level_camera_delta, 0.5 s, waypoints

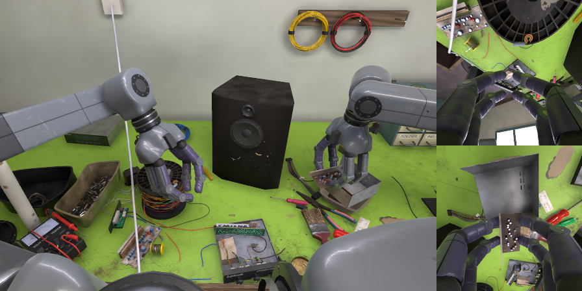R 324 525 584, -4 100 3, 36 4 -93, 32, tips 22 -25 174, 22 26 175, -22 26 175, -22 -26 175. L -73 488 482, 42 88 -21, 60 -10 79, 11, tips 22 15 176, 22 -15 176, -22 -15 176, -22 16 176. Camera 643, 0 59 81, 100 -1 0

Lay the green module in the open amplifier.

R554500540504487497486t500529487i500455476m500457478r500544477 L420510490507541510501t500499499i500500500m500501500r500501500
